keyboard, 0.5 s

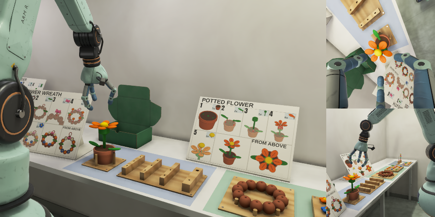R -241 193 975, 6 96 28, -100 7 -3, 70, tips 0 -43 145, 37 21 146, -37 22 145. Base. Camera 457, 1 21 98, 100 -3 0

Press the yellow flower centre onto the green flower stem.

esc
